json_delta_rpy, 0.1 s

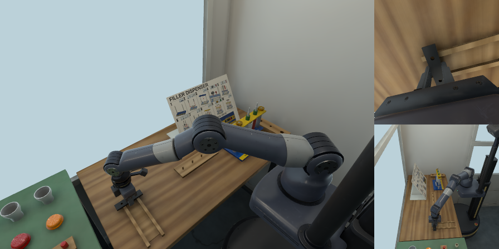R 494 508 19, 1 0 -100, -100 1 -1, 27. Base. Camera -39 610 778, 62 -49 -62, -64 -77 -3

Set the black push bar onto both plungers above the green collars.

{"arm": {"position": {"x": 0.1, "y": 0.2, "z": 13.7}, "grip": 0.20}}
